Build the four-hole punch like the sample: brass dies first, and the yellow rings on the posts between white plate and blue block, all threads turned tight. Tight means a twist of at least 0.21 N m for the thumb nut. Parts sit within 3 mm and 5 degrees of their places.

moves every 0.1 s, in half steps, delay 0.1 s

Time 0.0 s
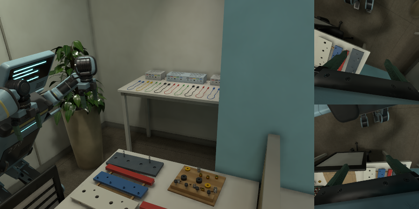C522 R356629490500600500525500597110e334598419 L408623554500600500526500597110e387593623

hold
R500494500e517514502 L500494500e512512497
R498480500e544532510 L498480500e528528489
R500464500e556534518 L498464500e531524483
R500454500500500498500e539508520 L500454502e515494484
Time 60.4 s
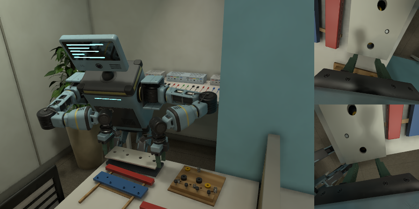C522 R430688536497600502460500408050e354633539 L501688505502600499541500591050e567622542

hold
hold
R519494494
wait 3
L483500508
R519498494 L483504508
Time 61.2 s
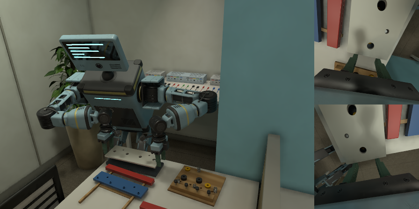C522 R430687536497600502460500408050e354632538 L501687505502600499541500591050e567621542

R519502494 L483508508
R519506494 L481512508
R518506496 L481512508
R518506496 L481512508
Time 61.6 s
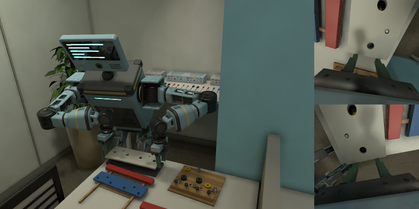C522 R430688536497600502460500408050e354633539 L501689505502600499541500591050e567621542

R519504494 L481510508
R519500494 L483506508
hold
hold
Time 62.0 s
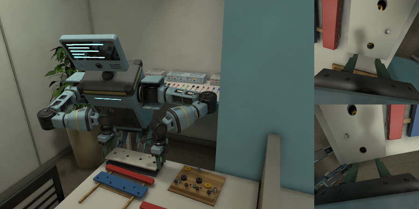C522 R430690536497600502460500408050e354634539 L502691505502600499541500591050e567621541

L481498508
R517498494 L481500508
R517502494 L481504508
R517508494 L481510508
R519510494 L481514508
R519512494 L483514508
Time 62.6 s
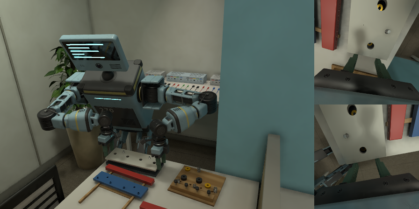C522 R430691536497600502460500408050e354635539 L501692505502600499541500591050e567622541

R517512494 L481514508
R517512494 L481514508
R517512494 L481514508
R519510494 L483514508
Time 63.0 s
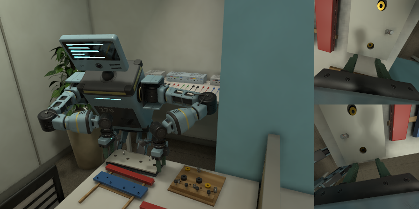C522 R430695536497600502460500408050e354637539 L501695505502600499541500591050e566623541

R519504494 L483508508
hold
hold
R512498497 L489502505
R506498501 L495502503
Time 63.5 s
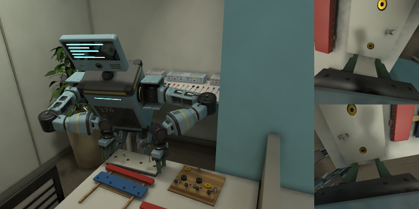C522 R430696536497600502460500408050e354638539 L501697505502600499541500591050e566623540

R500496502 L502502500
R495496503 L506502499
R493500504 L508502498
R496498501 L504498499
